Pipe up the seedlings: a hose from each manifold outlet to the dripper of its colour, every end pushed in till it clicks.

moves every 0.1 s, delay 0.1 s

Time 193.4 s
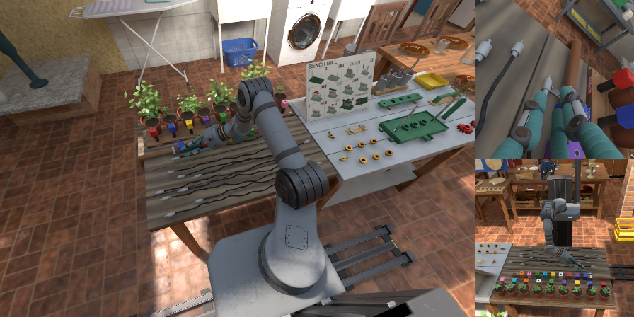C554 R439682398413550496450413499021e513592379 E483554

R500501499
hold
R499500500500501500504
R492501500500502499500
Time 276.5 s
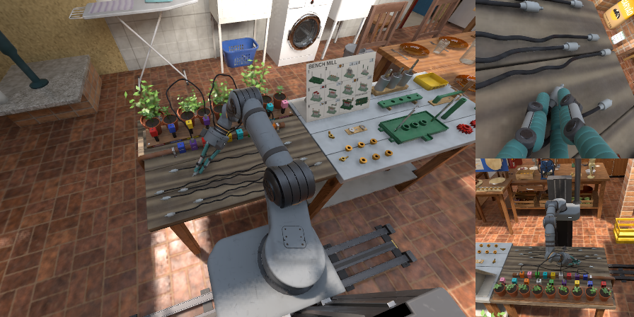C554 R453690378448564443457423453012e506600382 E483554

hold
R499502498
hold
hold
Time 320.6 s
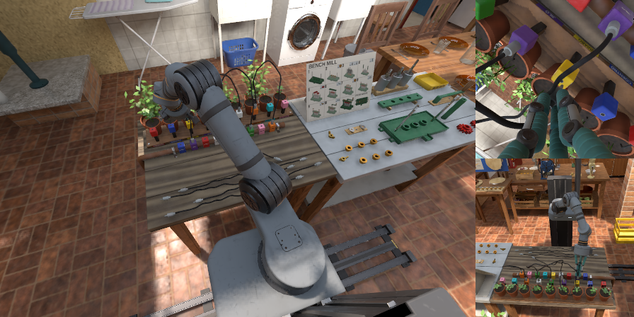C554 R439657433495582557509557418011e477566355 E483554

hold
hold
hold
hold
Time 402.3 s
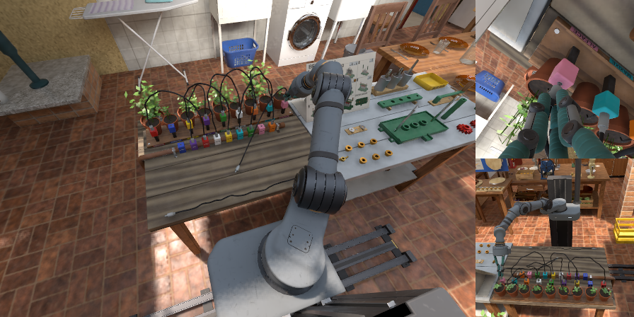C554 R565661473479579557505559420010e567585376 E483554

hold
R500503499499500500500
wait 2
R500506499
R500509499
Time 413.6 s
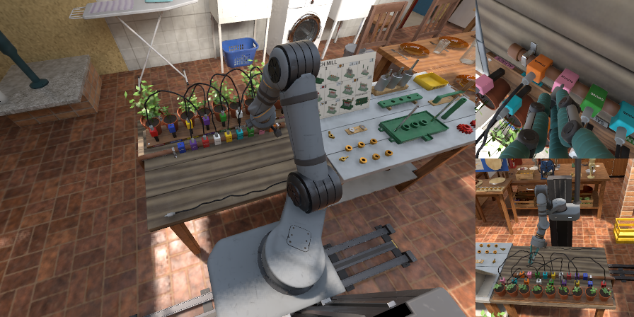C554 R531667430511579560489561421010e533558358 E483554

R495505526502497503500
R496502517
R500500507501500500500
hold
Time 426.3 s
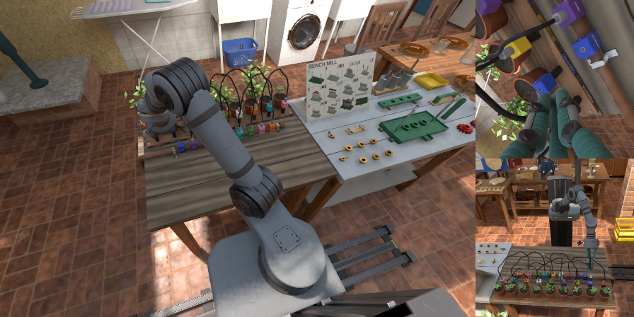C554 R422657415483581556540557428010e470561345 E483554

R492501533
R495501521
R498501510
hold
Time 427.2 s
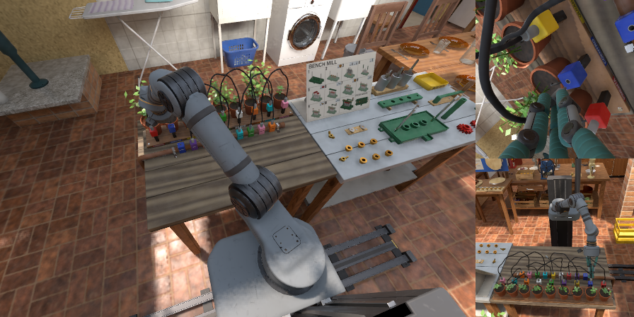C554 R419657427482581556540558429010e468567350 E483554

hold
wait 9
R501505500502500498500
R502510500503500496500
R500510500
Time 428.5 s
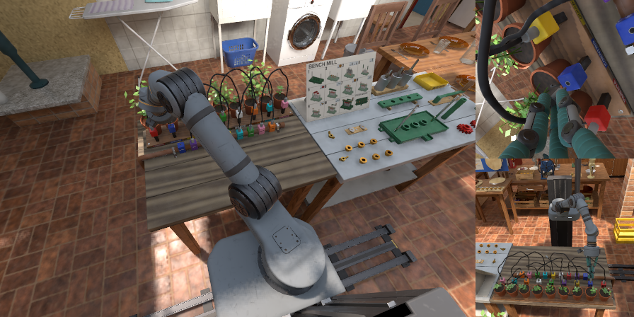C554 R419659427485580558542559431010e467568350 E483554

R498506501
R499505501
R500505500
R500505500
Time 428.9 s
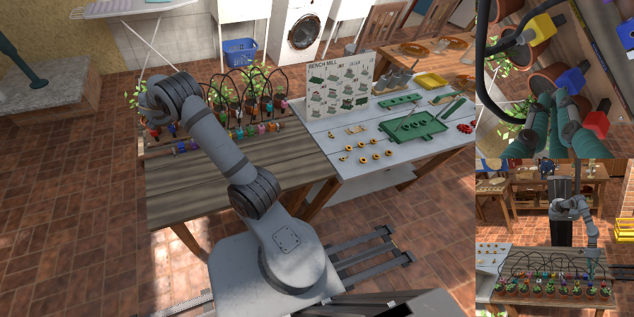C554 R419661427485579559542559431010e465570351 E483554

hold
hold
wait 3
R501509500
R501514499
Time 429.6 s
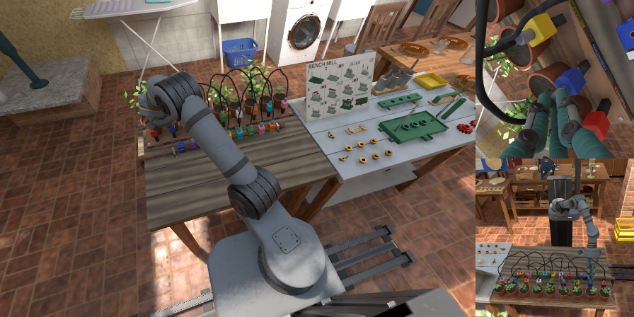C554 R419661427485579559542559431010e465570351 E483554

R501517499
R502519498
R502524498
R502526498
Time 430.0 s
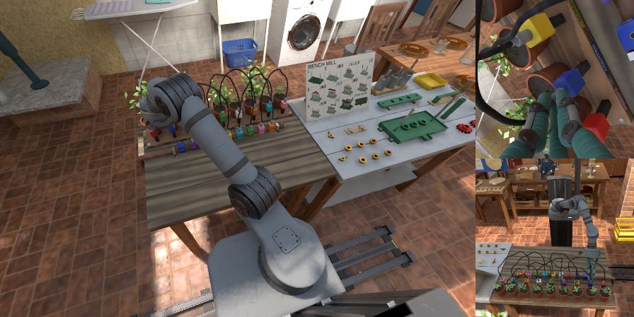C554 R418663428484578561541561432010e464571352 E483554

R499503502499500499510
R499503502500500500500
hold
R500501500499500500493
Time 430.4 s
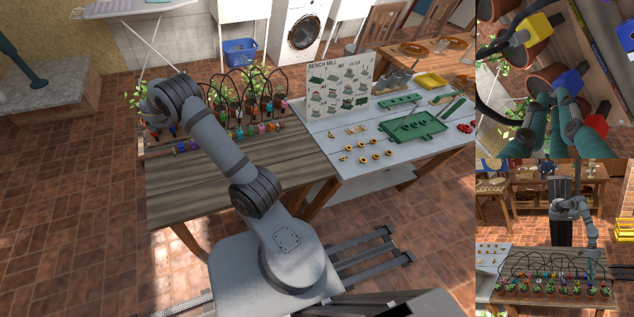C554 R419664427484578561541561433020e465571351 E483554

hold
hold
hold
R501500501499500499512
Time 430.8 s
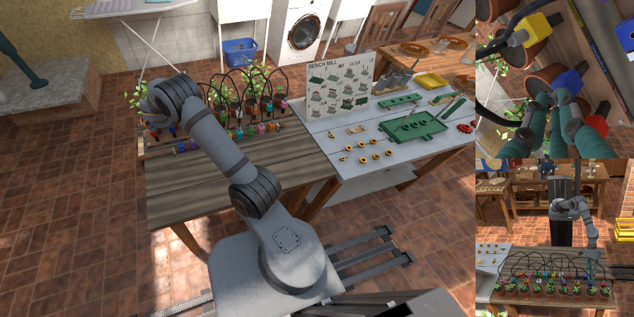C554 R418664427484578560541561432015e465571351 E483554

R501499500498500499500
R501498499498501499500
R500496497
R502489492
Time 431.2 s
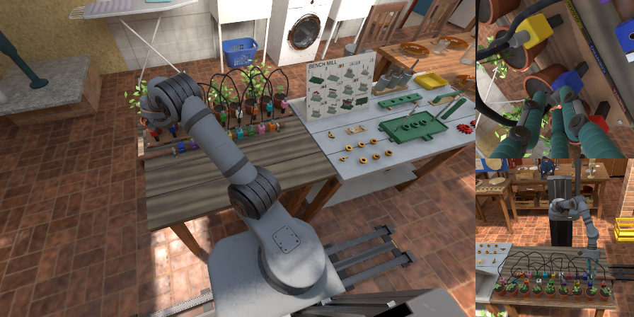C554 R419663427485580559542559431027e465571351 E483554

R504480485
R506468477
R507460470
R508454465
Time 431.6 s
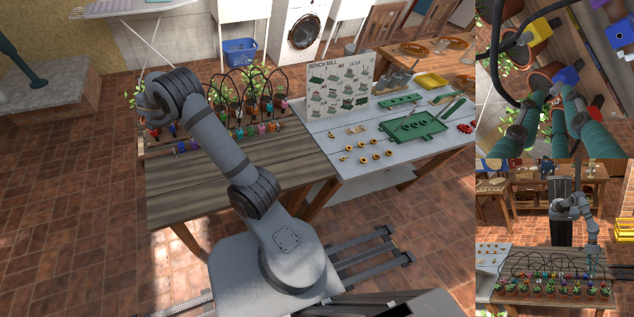C554 R420653419485579559541559431027e470559342 E483554

R510453462
R516461456
R523473452498500498494
R537487457494498492500
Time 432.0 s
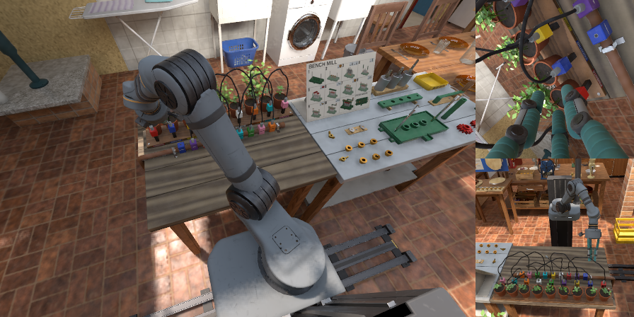C554 R426635402485579559542559431027e481545327 E483554

R550499467488496484500
R556507479484495479500
R554510486482494478500
R550512490480494479500
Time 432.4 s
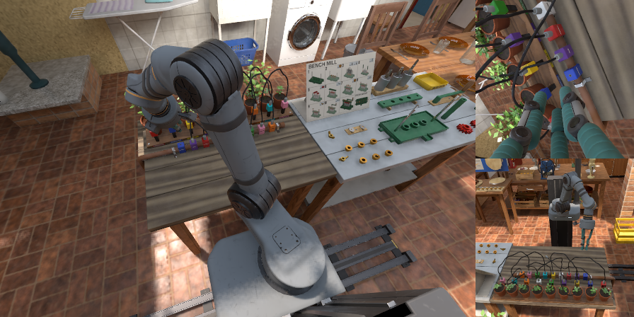C554 R447634389501590544557536426021e489542326 E483554

R548514492478495480500
R546516495476496482500
R545518496475497483500
R543521497475497484500
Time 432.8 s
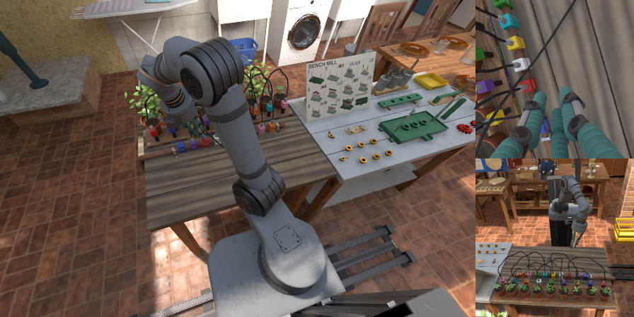C554 R467640386524596514567494426021e487548339 E483554

R541524497476497484500
R539528497476497484500
R537533497476497484500
R535539497476497485500
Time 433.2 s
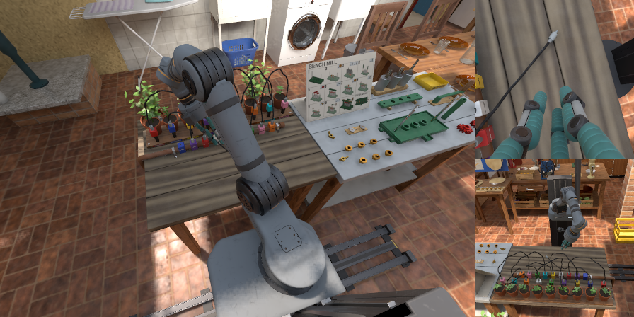C554 R485651385546587481564453439021e481565358 E483554

R531543497477497485500
R524545497480497487500
R516545496485497490500
R510538496492498494500
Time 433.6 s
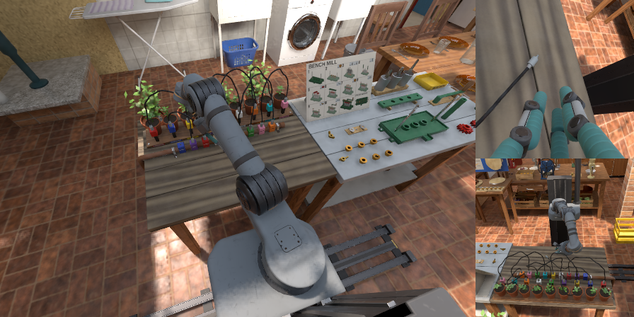C554 R496667384562568460554427459021e478588370 E483554

R506530497
R503516499
R501506501501500501500
hold
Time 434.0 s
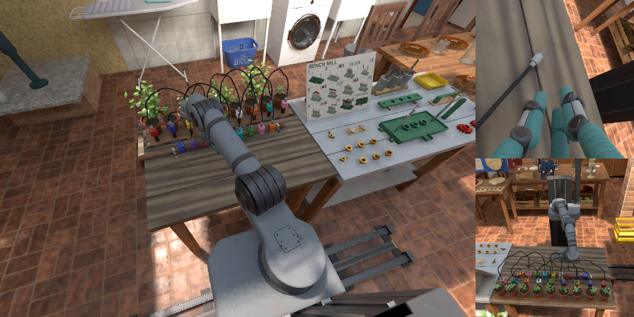C554 R499680382566561456550421466021e476603373 E483554

hold
hold
R509501502500498501500
R520503504500497502500
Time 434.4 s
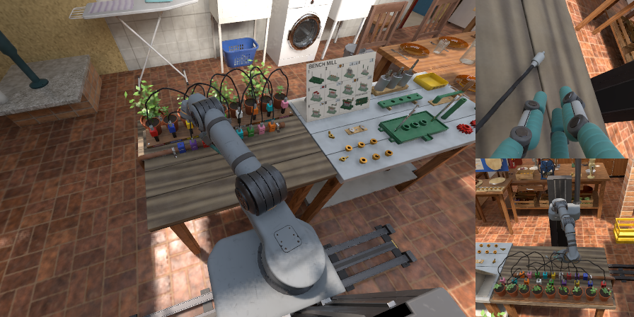C554 R499680383566562456551421466021e477602373 E483554

R528506505501496502500
R531509506502495502500
R527511505
R521513503
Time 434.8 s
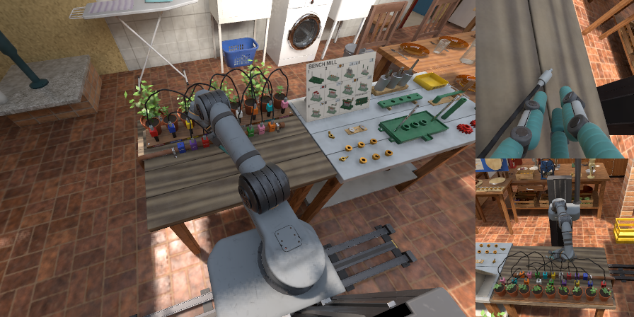C554 R511683385567564461555423468021e484597376 E483554

R513514501
R507512500
R504509499
R504506497500500500492
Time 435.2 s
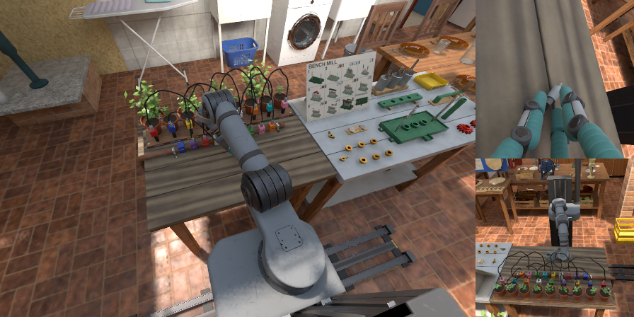C554 R516688385567564461555423468021e486599377 E483554

R505504497
R505503498500499501480
R503502499
R502502499500500500500
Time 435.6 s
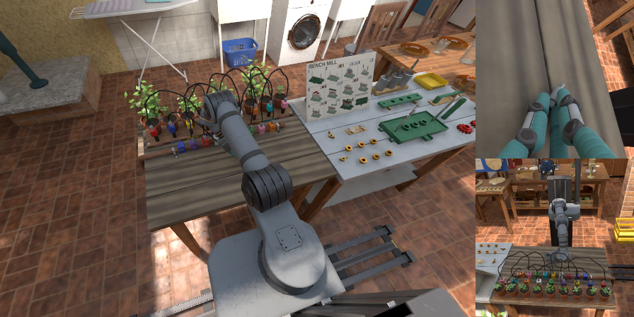C554 R518690384566564462556423468012e487599377 E483554

hold
hold
hold
hold
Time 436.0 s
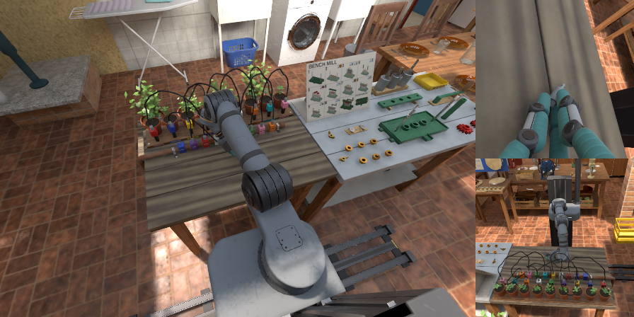C554 R519690384567564462556423468011e487599377 E483554

hold
hold
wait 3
R499487499502501502500
R495473499506502504500
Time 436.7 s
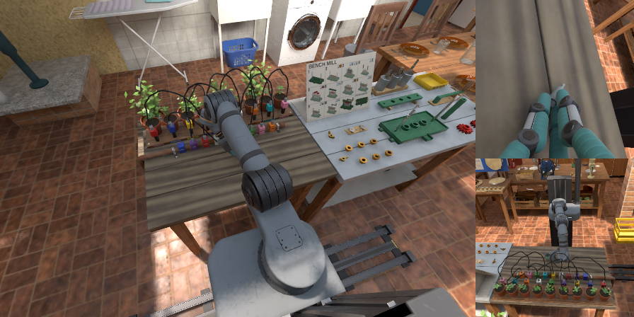C554 R519688384566565462556424467010e487596377 E483554

R483462499513505508500
R471459499518507511500
R462464500521508513500
R457473500522508514500
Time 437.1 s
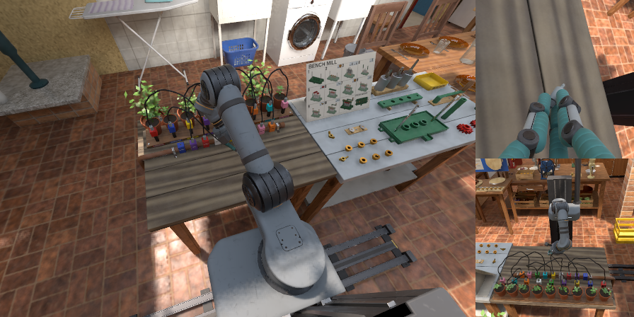C554 R507673384552582477563445445010e489569366 E483554

R455481500522508514500
R455486501522508514500
R455490501523508515500
R455492502523508515500
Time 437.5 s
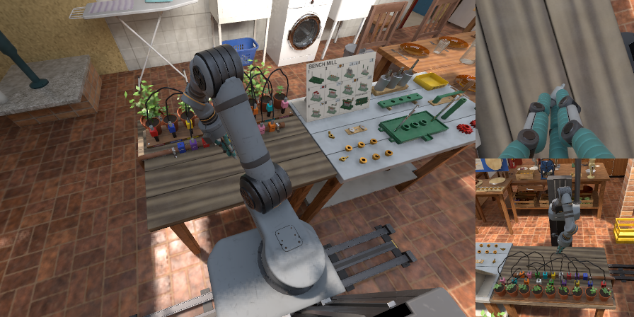C554 R488666384531595503563482425010e489553349 E483554

R455494503523508514500
R455496504522508514500
R456498504520509515500
R458498504517510515500
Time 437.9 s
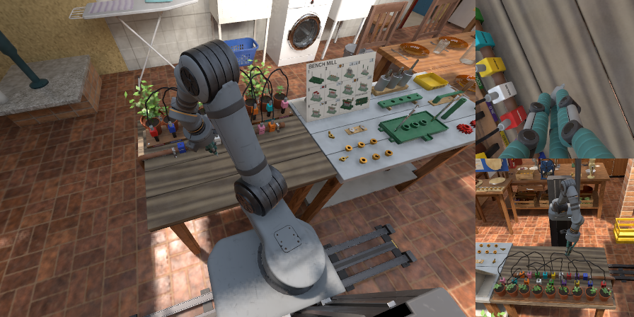C554 R469664386513594532553520418010e485548338 E483554

R458499505515512515500
R456500508515514516500
R453502512515514517500
R450504519515514518500
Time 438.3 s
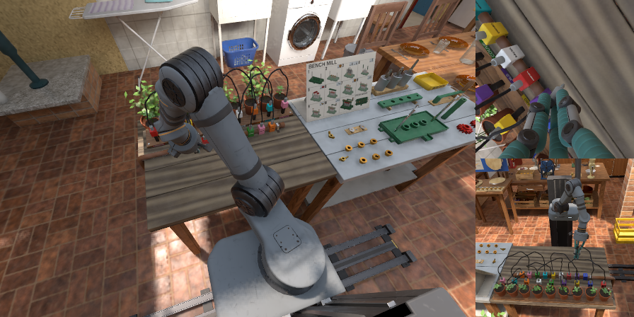C554 R450664389501586551530548418010e477551334 E483554

R452505526513512516500
R461506530509508512500
R473506531505505507500
R484506529
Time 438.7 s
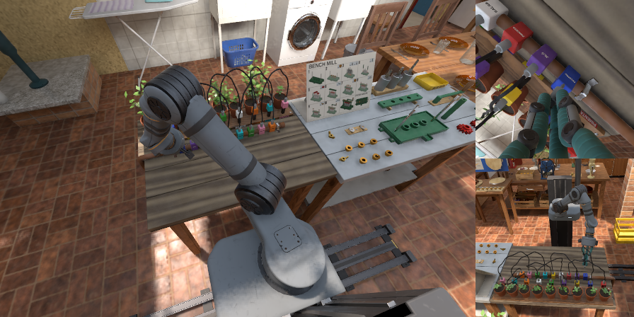C554 R434667399494579562512562422010e469559336 E483554

R492504522
R498501512
hold
hold
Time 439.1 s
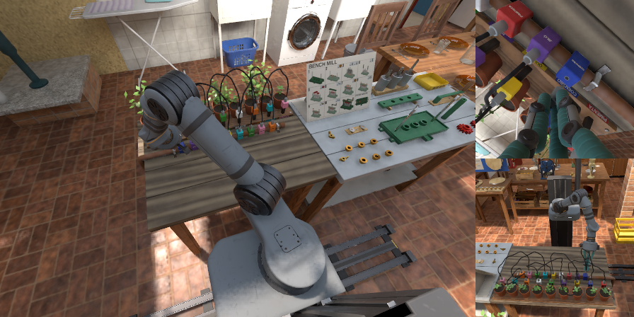C554 R431668406493578563510563423010e466564341 E483554

hold
hold
hold
R501500500
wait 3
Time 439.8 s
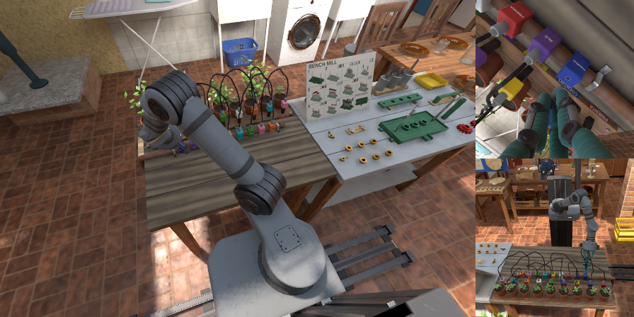C554 R431668406494578563510563423010e466564341 E483554

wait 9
R501506499
R501511498
R500511500
R498508502
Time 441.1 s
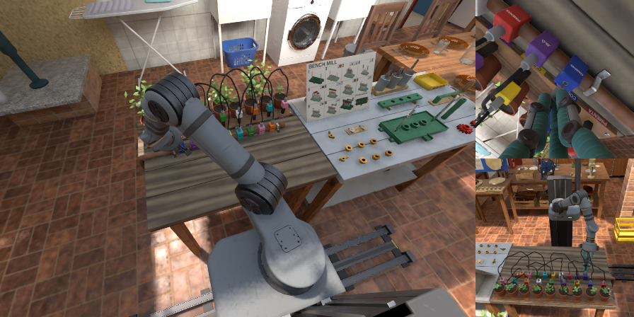C554 R431672406494578563510563423010e465566342 E483554

R499506502
R500505500
R500504499
hold
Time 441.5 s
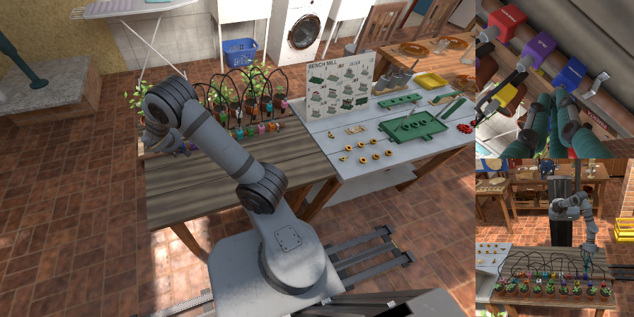C554 R430673406494577563509564424010e464568342 E483554

hold
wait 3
R501507499
R501511499
R502514499
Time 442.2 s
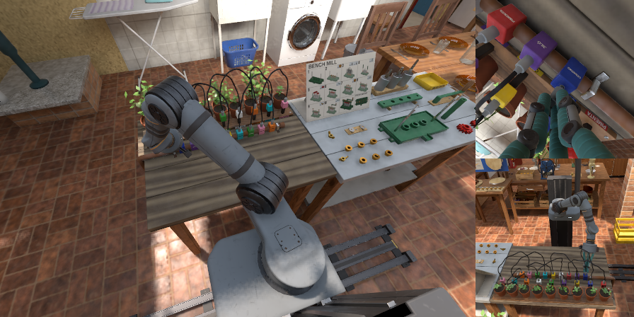C554 R430674406493577564509564424010e464568343 E483554

R502516499
R502519499
R502522499
R502522499
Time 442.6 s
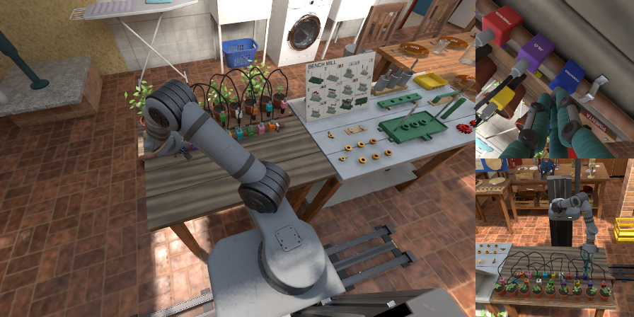C553 R430675407493575566508566425010e463571344 E483554

R503525498
R503526498
R503525499
R502515500
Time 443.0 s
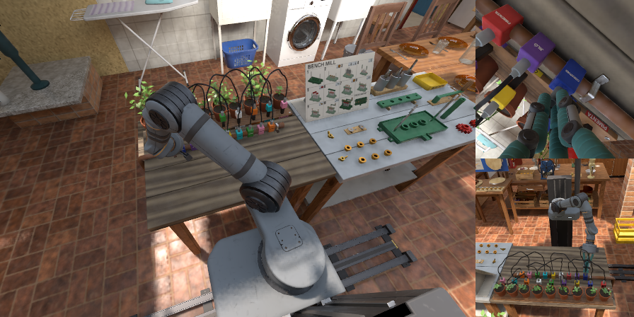C553 R430675407492574567508568427010e462572344 E483554

R501504500
R501502500
R501502500
hold
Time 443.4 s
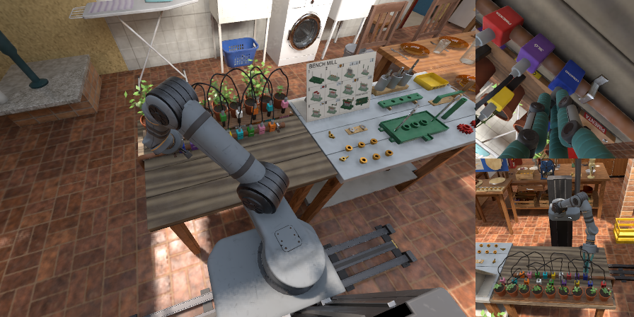C554 R431675406493577563509563423010e464569343 E483554

hold
hold
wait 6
R500501500499500500517
R500499500
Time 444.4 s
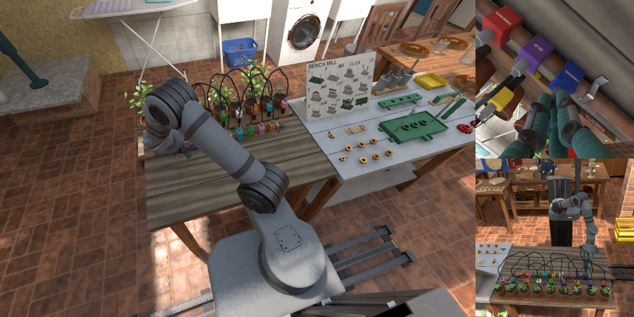C554 R431675406493577563509563423010e464569343 E483554

R500498499
R500496497
R501489491
R502481485
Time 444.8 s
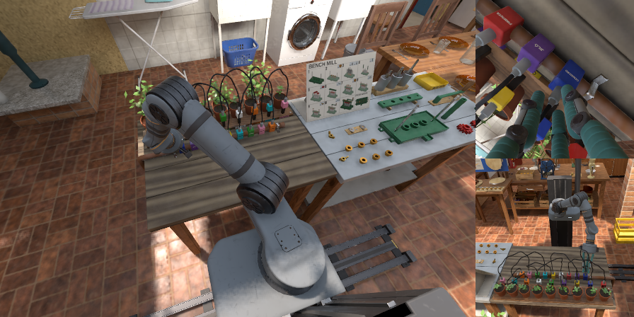C554 R431673405493578562509563423027e465566341 E483554

R505471478
R510463473500501500500
R519458472498503500500
R528456474496504499500
